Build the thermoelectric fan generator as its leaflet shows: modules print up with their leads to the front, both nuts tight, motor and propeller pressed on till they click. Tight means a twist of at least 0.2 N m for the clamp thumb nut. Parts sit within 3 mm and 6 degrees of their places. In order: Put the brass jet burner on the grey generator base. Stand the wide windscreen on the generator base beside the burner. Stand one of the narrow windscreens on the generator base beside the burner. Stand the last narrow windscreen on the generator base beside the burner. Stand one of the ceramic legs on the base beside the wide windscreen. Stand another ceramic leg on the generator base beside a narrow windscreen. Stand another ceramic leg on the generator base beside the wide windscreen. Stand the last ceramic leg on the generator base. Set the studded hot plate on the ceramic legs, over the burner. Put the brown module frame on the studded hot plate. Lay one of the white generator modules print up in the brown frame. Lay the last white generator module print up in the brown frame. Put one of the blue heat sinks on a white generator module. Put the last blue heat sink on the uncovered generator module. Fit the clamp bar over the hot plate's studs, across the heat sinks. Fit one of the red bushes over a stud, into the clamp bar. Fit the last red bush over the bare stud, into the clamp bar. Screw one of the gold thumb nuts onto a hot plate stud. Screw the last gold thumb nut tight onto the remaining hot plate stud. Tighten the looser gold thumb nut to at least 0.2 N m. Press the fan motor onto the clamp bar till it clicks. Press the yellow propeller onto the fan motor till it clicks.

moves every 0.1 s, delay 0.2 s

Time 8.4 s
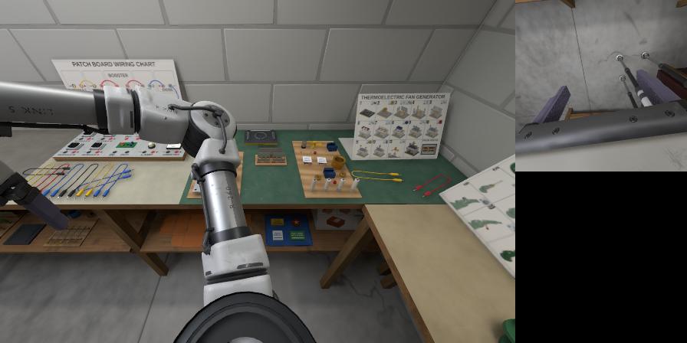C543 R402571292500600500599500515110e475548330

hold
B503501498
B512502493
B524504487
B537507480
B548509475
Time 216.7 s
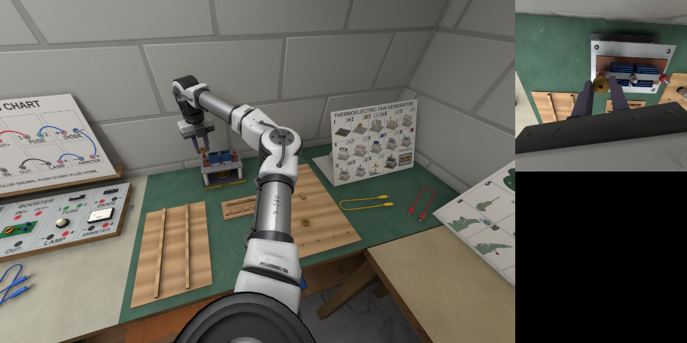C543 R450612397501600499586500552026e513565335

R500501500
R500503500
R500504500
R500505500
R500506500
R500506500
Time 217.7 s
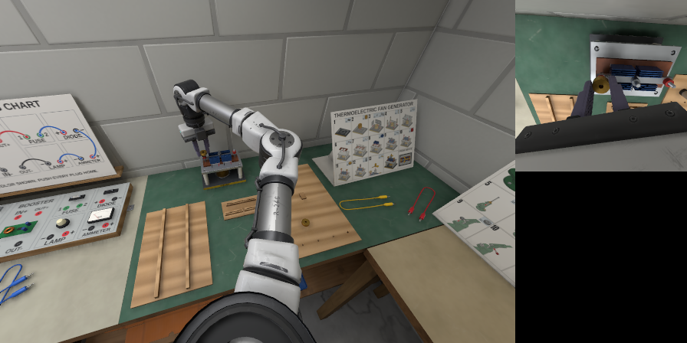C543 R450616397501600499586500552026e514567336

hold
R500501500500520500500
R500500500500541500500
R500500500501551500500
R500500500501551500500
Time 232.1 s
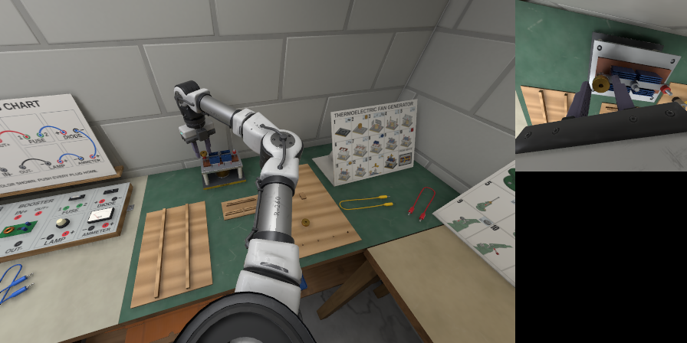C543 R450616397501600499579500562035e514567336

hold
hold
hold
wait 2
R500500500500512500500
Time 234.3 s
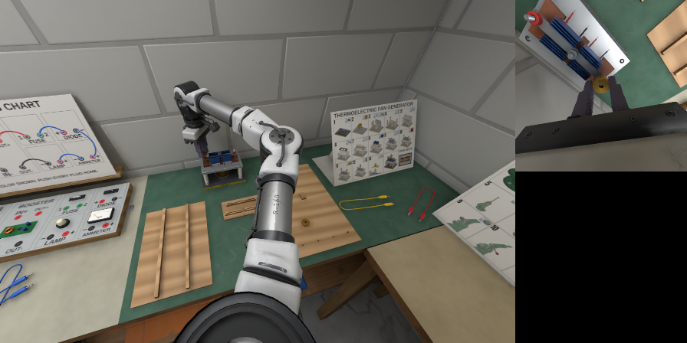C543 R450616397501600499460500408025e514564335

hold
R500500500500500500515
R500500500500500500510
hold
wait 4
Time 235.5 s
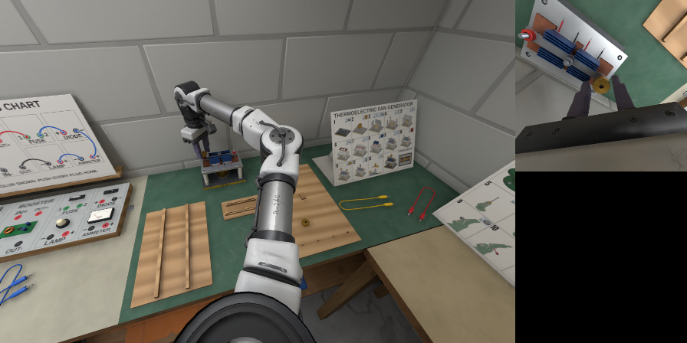C543 R450616397501600499456500410035e514564335

R500500500500448500500
R500500500500446500500
R500500499500446500500
R500500499499446500500
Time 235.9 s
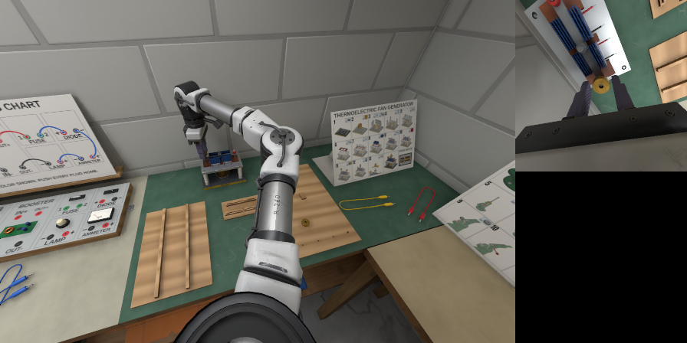C543 R450616397501600500530500404035e514565335

R500500500499446500500
R500500500499446500500
R500500500500446500500
R500500500500446501500
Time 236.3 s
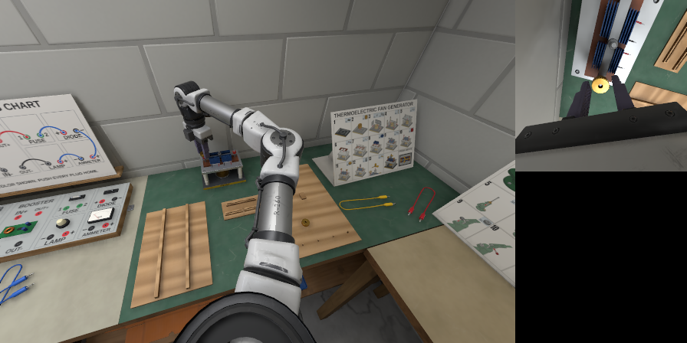C543 R450616397501600499583499444035e514566335

R500500501500446501500
R500500500499446500500
R500500500500446500500
R499500500500449500500
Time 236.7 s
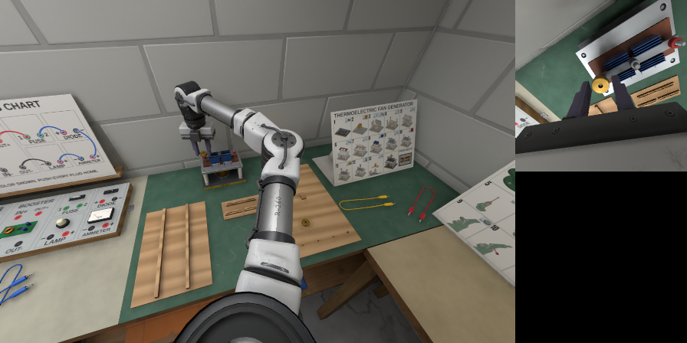C543 R450616397500600499596500527035e515567336

R500500500500467500500
hold
hold
hold
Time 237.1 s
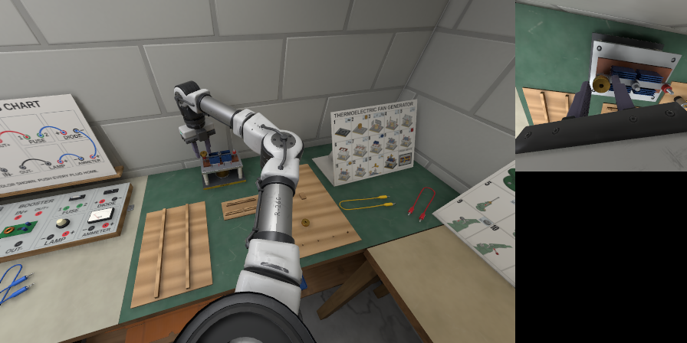C543 R450616397500600500579500561035e514568336

R500500500500500500486
hold
hold
hold
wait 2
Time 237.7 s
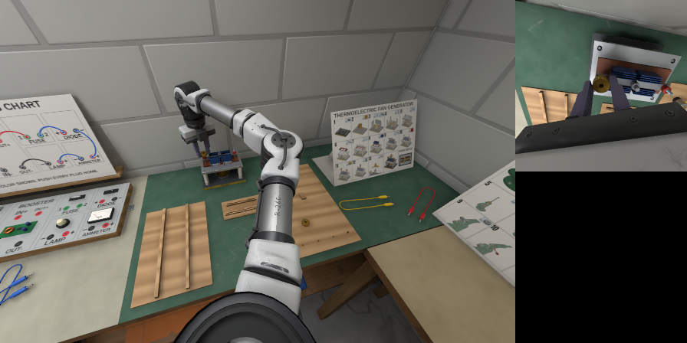C543 R450616397500600500579500561026e515568336

R500500500500512500500
R500500500500532500500
R500500500500548500500
R500500500500554500500
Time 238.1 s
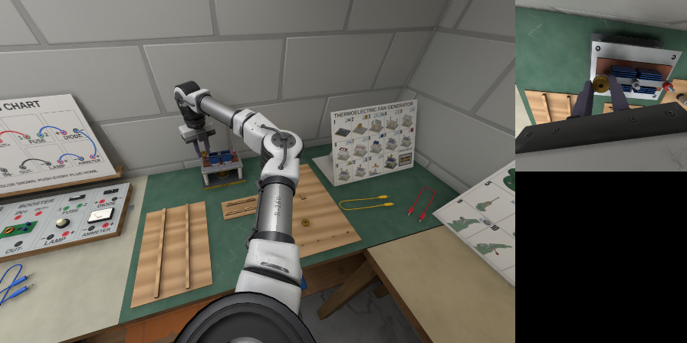C543 R450616397500600500590500544026e514567336

R500500500500555499500
R500501500500555499500
R500501500501555499500e500501500
R501501500501555500500
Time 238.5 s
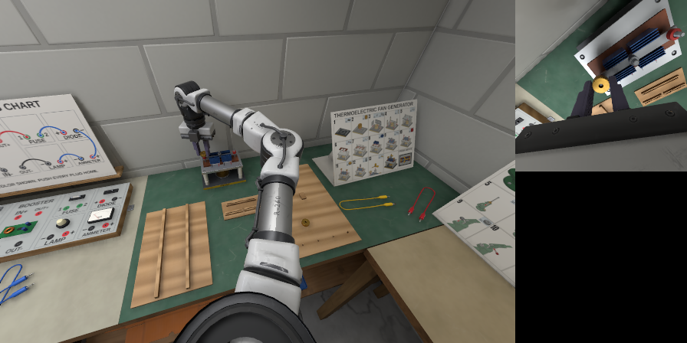C543 R450616397501600499595499469026e514566335

R501501500500555500500
R501501500500555500500
R501501500500555500500
R501501500500555499500
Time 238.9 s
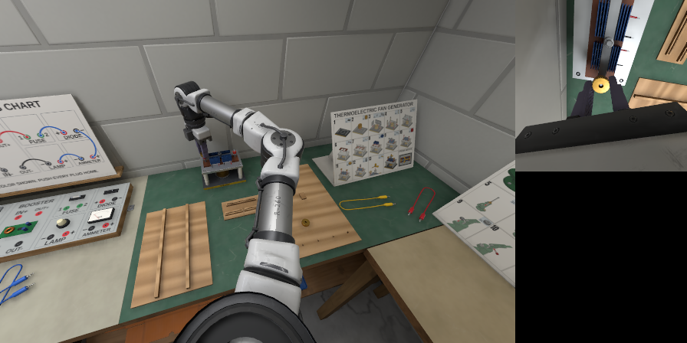C543 R450616397500600500537499407026e514566335

R501501500500555499500
R501501499500555499500
R501501499500544500500
R500501500500523500500
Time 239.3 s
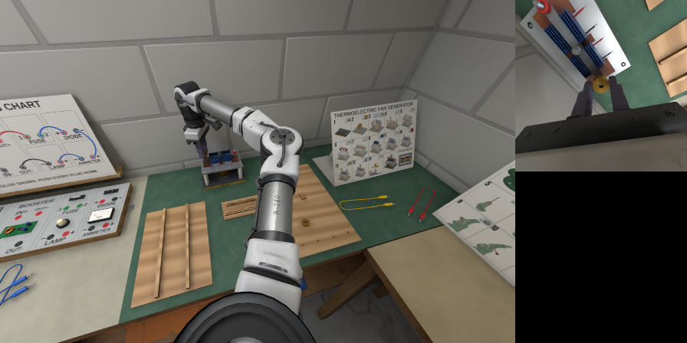C543 R450616397501600499470499405026e514565335

hold
hold
hold
R501501500500500500514
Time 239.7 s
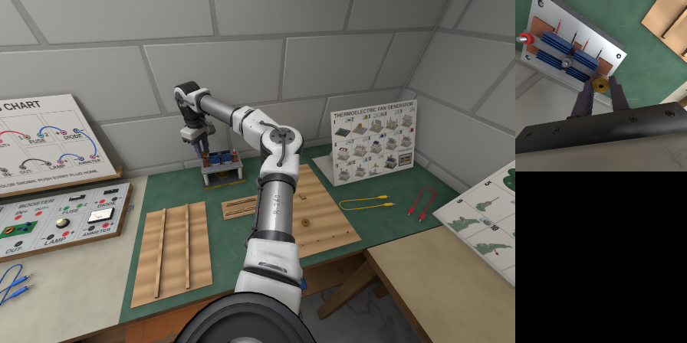C543 R450616397500600499451499413026e514564335

R501501500500500500509
hold
hold
hold
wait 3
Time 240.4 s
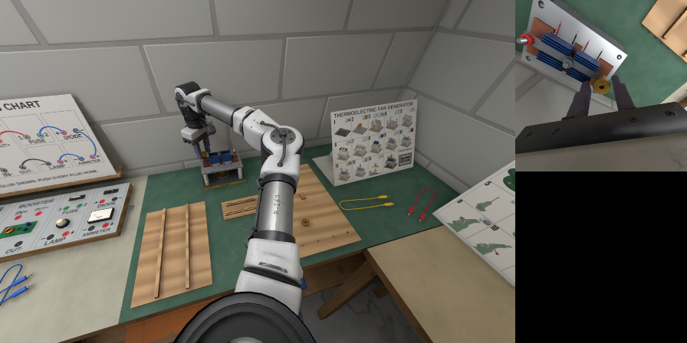C543 R451617397500600499451499413035e515565335

R499499500500488500500
R499499500500467500500
R499500500500451500500
R500500500500446500500
R500500500500445500500
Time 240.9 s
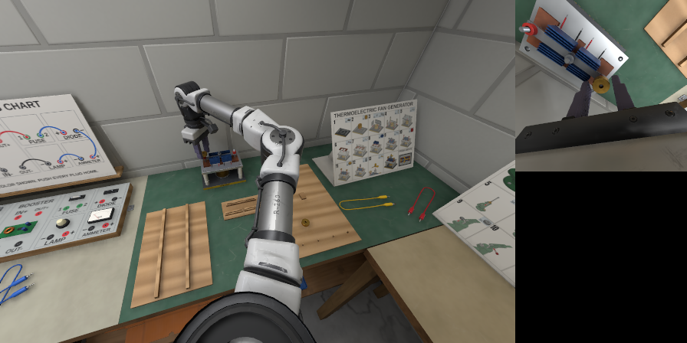C543 R450616397500600499479499402035e514565335

R501500500500445500500
R501500499499445500500
R500500500499445500500
R499500500500445500500
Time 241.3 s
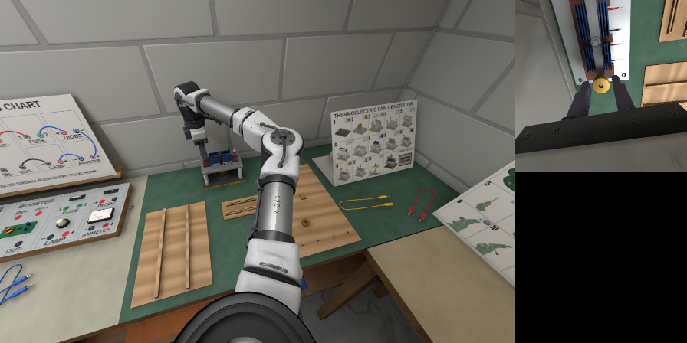C543 R450616397501600500554499416035e515566335

R500500500500445500500
R501500500500445500500
R500500500499445500500
R500500500499445500500
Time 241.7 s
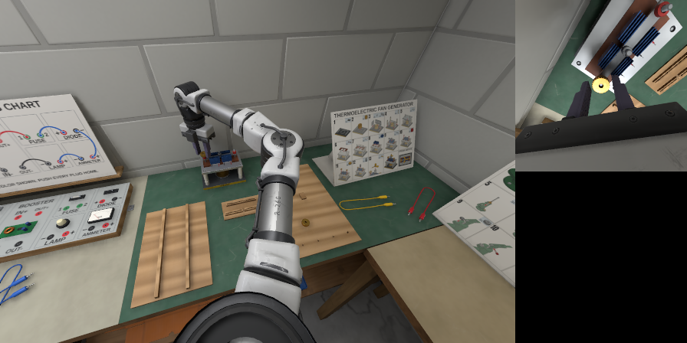C543 R450616397501600500598499478035e515567335

R499500500499445500500
R500501500500457500500
R500501500500478500500
hold
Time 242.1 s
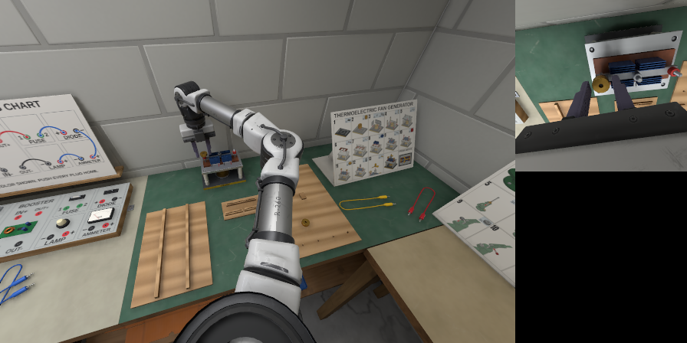C543 R450616397501600499585500553035e514568336

R500499500500499500500
hold
hold
R500500500500501500486
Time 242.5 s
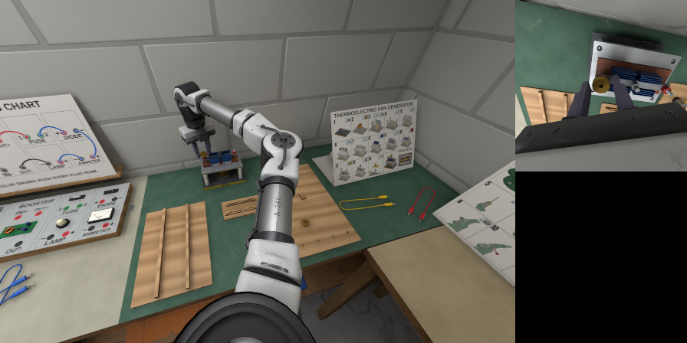C543 R450616397501600500578500562035e514568336

hold
hold
hold
hold
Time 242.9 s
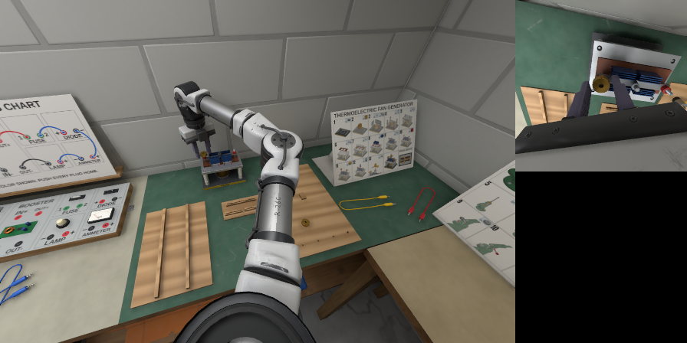C543 R450616397501600500579500562028e514568336

hold
R500501500500511500500
R500501500500532500500
R500501500500549500500
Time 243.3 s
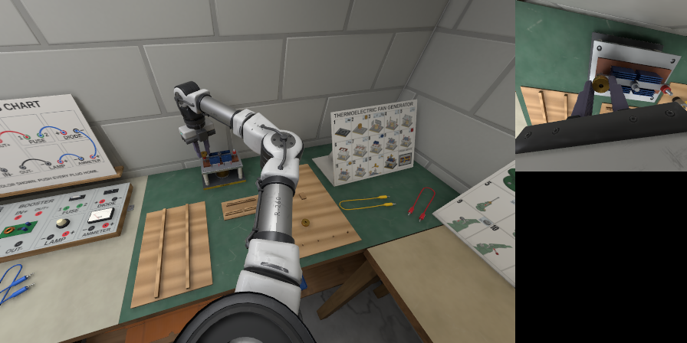C543 R450616397501600500579500561025e514567336

R500501500500554500500
R500501500500555500500
R500501500501555500500e501501500
R500501500501555500500
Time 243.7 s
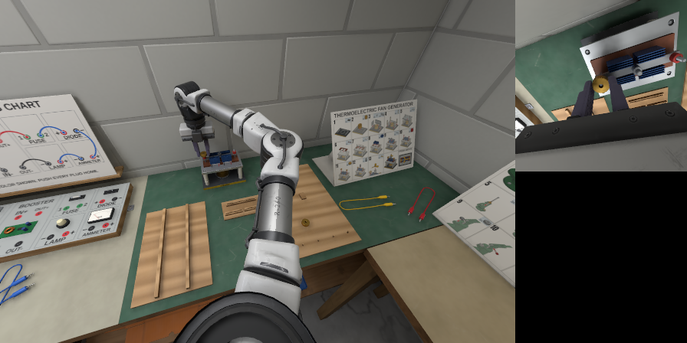C543 R450616397501600499600499498025e514567336

R500501500500555500500
R501501500500555500500
R501501500500555499500
R501501500500555499500
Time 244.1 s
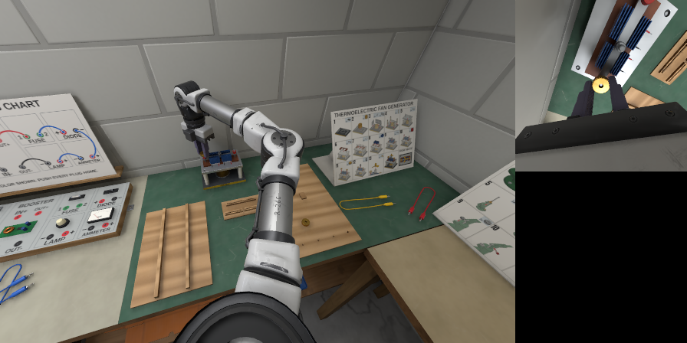C543 R450616397500600499570499428025e515566335

R500501500500555500500
R501501500500555500500
R501501499500555500500
R501501499500544499500
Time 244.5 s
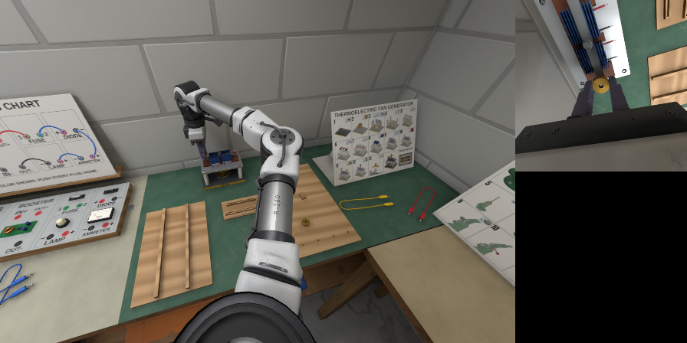C543 R450616397500600499489499401025e514565335

R500501500500523499500
hold
hold
hold
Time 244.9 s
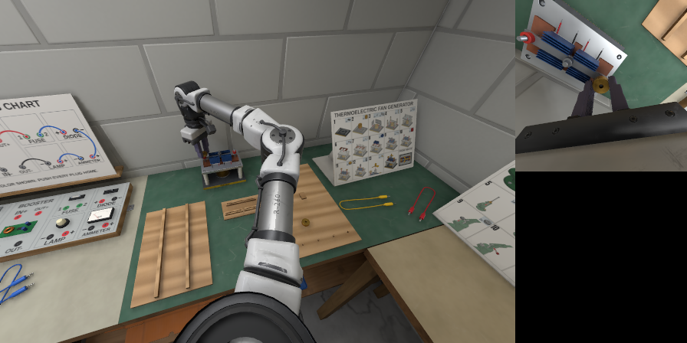C543 R450616397501600499451500413024e514564335

R500501500500499500514
R500501500500500500510
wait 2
R500501499500499500500
hold
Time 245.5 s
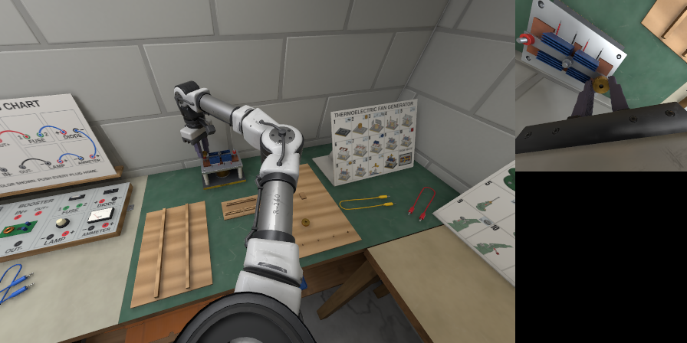C543 R450616397501600499450500413027e514564335

R500499500500488500500
R500499501500467500500
R499499500500451500500
R499500500500446501500
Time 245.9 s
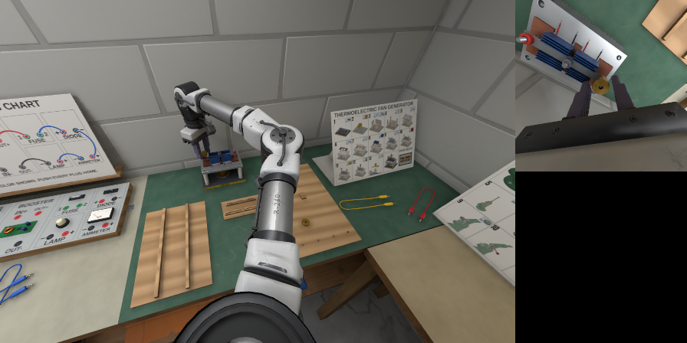C543 R450616397501600499461500408034e514564335

R500500500499445501500
R501500500499445500500
R500500500500445500500
R500500500500445500500
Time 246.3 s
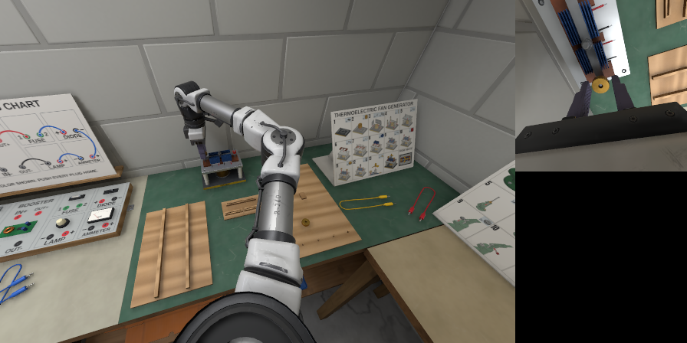C543 R450616397500600499536499407034e515565335

R500500500500445500500
R500500500500445500500
R500500500500445500500
R500500500499445500500
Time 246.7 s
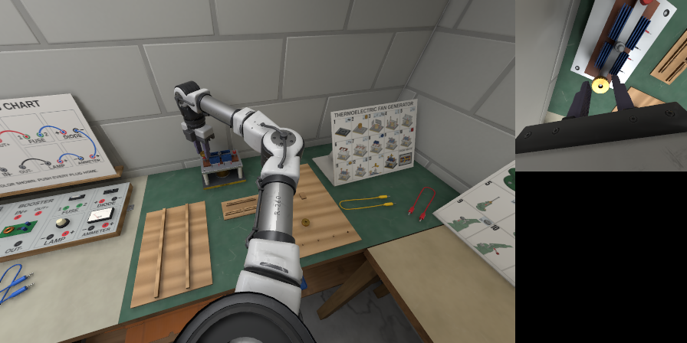C543 R450616397501600500591499460034e515566335

R500500500499445500500
R500500500500445500500
R500500500500457500500
R500500500500478500500
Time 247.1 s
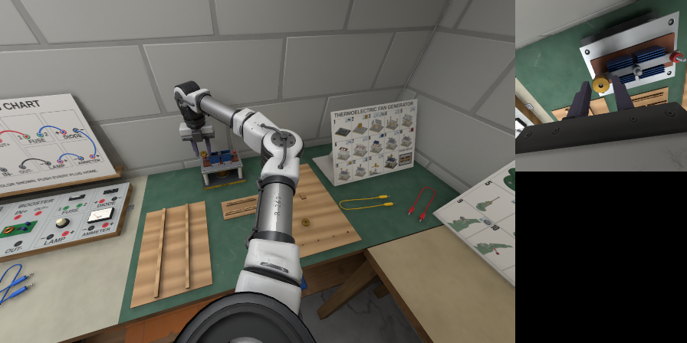C543 R450616397501600499593500536034e515567336

hold
R500500500500499500500
hold
hold
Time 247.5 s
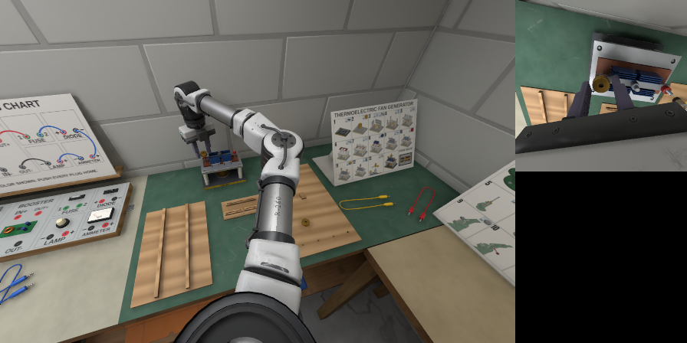C543 R450616397501600500579500562034e515567336

R500500500500501500486
hold
R500500500500500500500
hold
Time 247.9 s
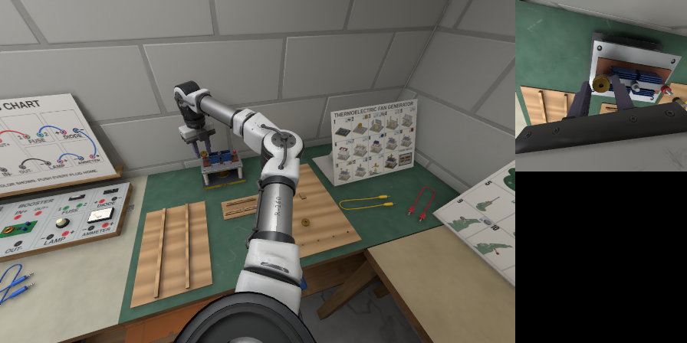C543 R450616397501600500579500561034e515567336

hold
hold
R500500500500512500500
R500500500500532500500
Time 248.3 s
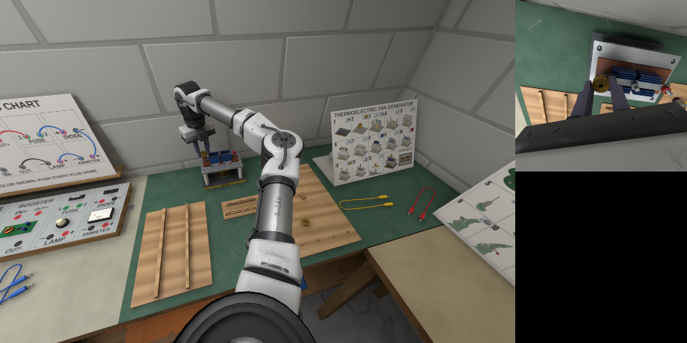C543 R450616397501600500579500562026e515567336

R500500500500548500500
R500500500500554500500
R500501500500555500500
R500501500500555500500e501502500
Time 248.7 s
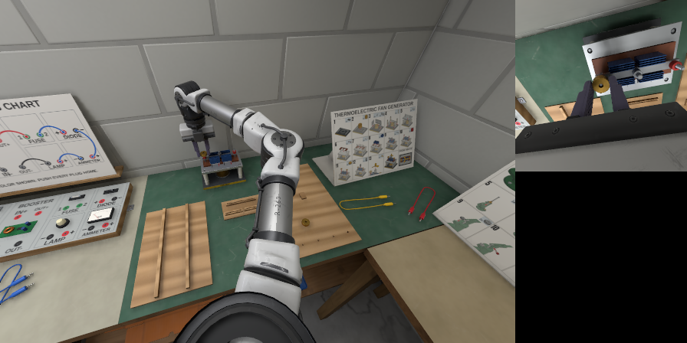C543 R450616397500600499600500508026e515567335

R500501500500555499500
R500501500500555499500
R500501500501556499500
R500501500501556500500
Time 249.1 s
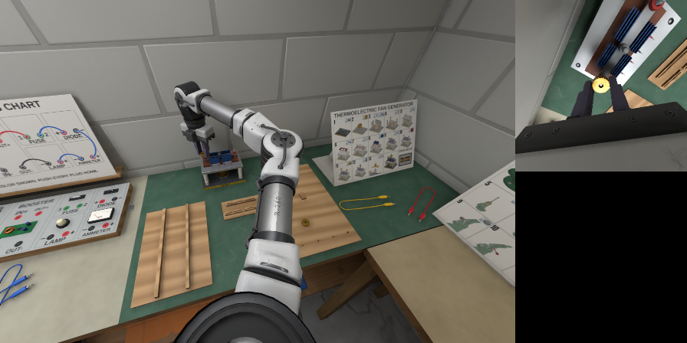C543 R450616397500600499576499436026e514567336

R500501500500555500500
R500501500500555500500
R501501500500555500500
R501501500500555499500
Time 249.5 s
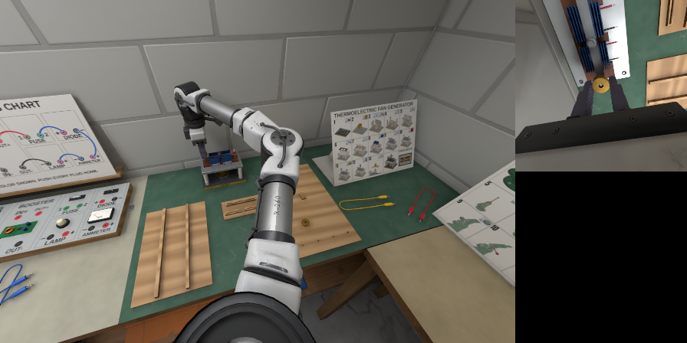C543 R450617397500600499498500400026e514566335

R501501500500543499500
R500501500500522500500
R500501500500507500500
hold
